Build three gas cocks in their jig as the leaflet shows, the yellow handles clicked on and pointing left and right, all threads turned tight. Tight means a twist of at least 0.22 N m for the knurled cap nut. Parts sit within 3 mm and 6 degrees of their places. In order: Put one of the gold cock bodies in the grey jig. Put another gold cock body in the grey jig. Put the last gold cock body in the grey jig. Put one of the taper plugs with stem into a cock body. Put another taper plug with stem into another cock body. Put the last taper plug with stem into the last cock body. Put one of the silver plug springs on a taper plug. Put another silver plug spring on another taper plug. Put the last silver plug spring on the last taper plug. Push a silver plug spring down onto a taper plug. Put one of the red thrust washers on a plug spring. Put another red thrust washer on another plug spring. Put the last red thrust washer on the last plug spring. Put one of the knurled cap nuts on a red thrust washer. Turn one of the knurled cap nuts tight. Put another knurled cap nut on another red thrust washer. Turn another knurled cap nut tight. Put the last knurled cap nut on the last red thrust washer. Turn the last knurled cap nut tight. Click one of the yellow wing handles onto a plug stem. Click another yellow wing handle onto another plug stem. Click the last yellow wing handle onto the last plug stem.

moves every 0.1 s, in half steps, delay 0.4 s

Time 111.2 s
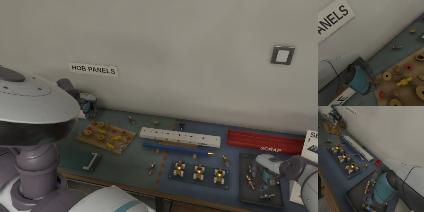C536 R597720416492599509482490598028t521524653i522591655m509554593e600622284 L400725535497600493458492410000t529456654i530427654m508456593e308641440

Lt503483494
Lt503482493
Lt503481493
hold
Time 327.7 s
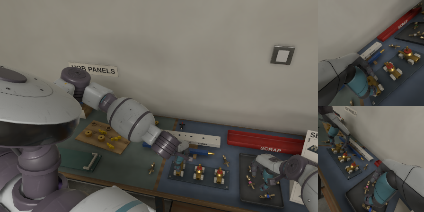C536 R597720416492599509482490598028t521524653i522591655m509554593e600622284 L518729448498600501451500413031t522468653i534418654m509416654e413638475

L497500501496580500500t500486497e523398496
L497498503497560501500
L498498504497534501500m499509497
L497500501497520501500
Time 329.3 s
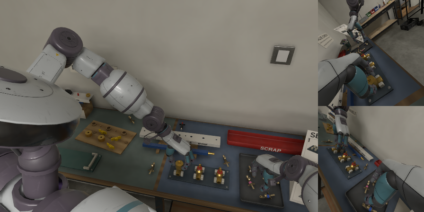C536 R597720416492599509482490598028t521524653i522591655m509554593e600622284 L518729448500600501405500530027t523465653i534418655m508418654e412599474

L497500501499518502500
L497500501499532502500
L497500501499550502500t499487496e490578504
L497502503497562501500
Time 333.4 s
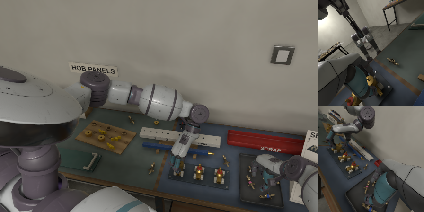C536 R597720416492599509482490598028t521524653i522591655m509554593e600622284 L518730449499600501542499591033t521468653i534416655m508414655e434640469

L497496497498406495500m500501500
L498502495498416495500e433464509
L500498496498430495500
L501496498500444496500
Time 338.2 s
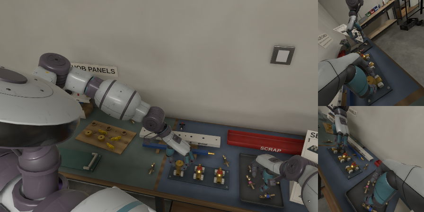C536 R597720416492599509482490598028t521524653i522591655m509554593e600622284 L518729448500600501406499533025t523464653i533421655m508416654e395624478

L502504505499566502500e546534493
L502504505499572502500
L502502505499572502500
L502502505501564503500e567510491
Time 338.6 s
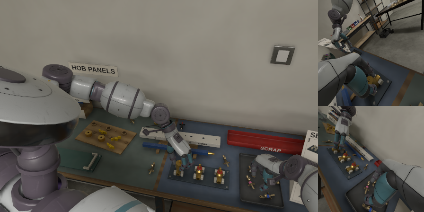C536 R597720416493599509482490598028t521524653i522591655m509554593e600622284 L517729448500600500426500567025t522464653i533421655m509416655e396636477

L502502505501558503500
L505502504501554503500
L503502503501552503500e561498488
L503502503501552503500
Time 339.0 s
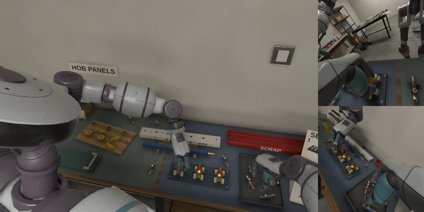C536 R597720416492599509482490598028t521524653i522591655m509554593e600622284 L517729449501600499467501594025t521464653i533421655m509416655e406642476

L506502502501552503500
L506502502502552501500e558492485
L504502502502552501500
L504502502502554501500
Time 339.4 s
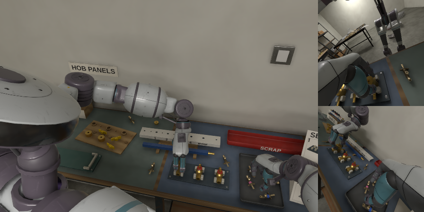C536 R597720416493599509482490598028t521524653i522591655m509554593e600622284 L518729449500600499505501600025t521464653i533421655m509416655e417643474

L504502500501554503500
L504500500503554503500t499479493i499510497e549486486
L504500500504552502500
L504502500502552501500
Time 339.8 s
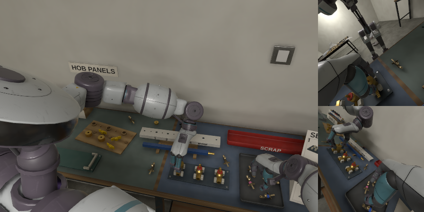C536 R597719416492599509482490598028t521524653i522591655m509554593e600622284 L518729449500600499541501591025t521464653i533421655m509416655e428642471

L504500500502544501500e533488488
L503500499502524501500
hold
hold
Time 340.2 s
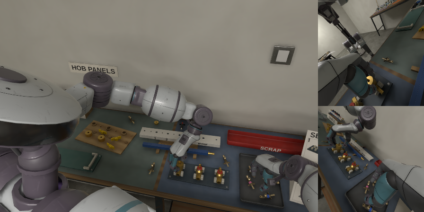C536 R597720416492599509482490598028t521524653i522591655m509554593e600622284 L518729449500600500571500570025t521464653i534421655m509416655e437640468

L503500499
Lt499488497i499505499m500507498
L503502499500498500500t500499500i500501500m500501500
L503502499500492500500t500501500i500499500m500499500
L502502501500482500500
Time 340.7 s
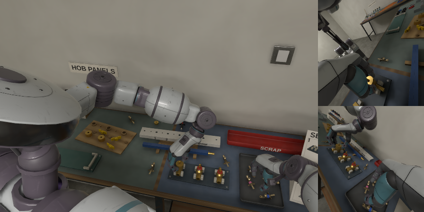C536 R597720416492599509482490598028t521524653i522591655m509554593e600622284 L518729449500600500581500559025t521464653i534422655m509416655e441639467

L500502500500458500500t500500499i500499500m500499500e472508510
L498502499501420498500t500501500i500499500
L497500501501390498500t500505500i499496500m500496500e408516529
L496500500499378497500t500507500i499493499m500495499e387512534
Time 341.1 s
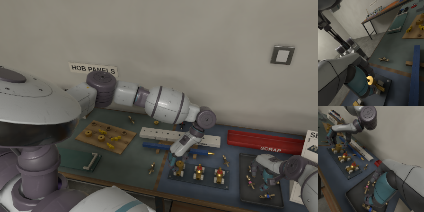C536 R597720416492599509482490598028t521524653i522591655m509554593e600622284 L518729449500600500579500562029t522466653i534420655m509415655e441639467

L496498500497378497500t500505500i499492499m500496499
L496500498498380495500i499494499m500500499e371502525
L498498499500388496500i500499500m500502500
L499496497500402496500m500503500e403474514
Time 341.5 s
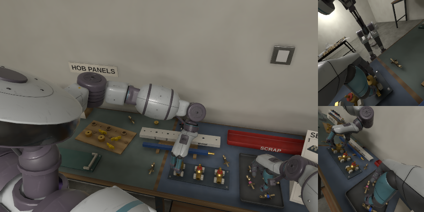C536 R597720416492599509482490598028t521524653i522591655m509554593e600622284 L518730449499600501530499596034t521468653i534416655m509412655e430642470

L495502496498414495500i500503500
L499500497498424495500i500502500e442460509
L498498499500438496500
L499498497501450498500e487440505
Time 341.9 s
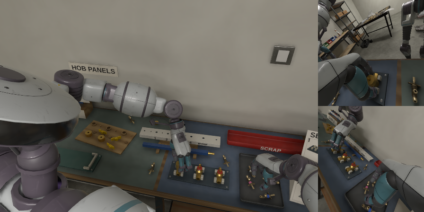C536 R597719417492599509482489598028t521524653i522591655m509554593e600622284 L518729449498600501449498586042t521472653i533410654m509411654e406641476

L499502497501454498500e500438504
L501500498501456498500
L499500497501456498500e483498499
L500498496500452500500e460556497
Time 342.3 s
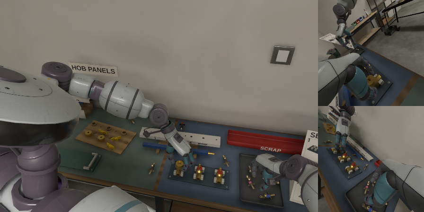C536 R597720417492599509482490598028t521524653i522591655m509554593e600622284 L518729449499600500414499550040t521472653i533412654m509412654e395633477

L499500497498446499500e451594493
L499500502501446498500
L501500503501466498500
L504496502503486499500
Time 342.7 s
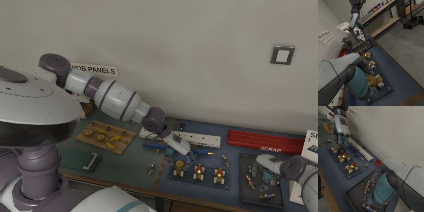C536 R597720416492599509482490598028t521524653i522591655m509554593e600622284 L518730448499600500402499520040t521472653i533413654m509412654e394625478

hold
hold
L499500502500502500500t500499500m500501500
L497500501500506500500t500496500i500504500m500504500
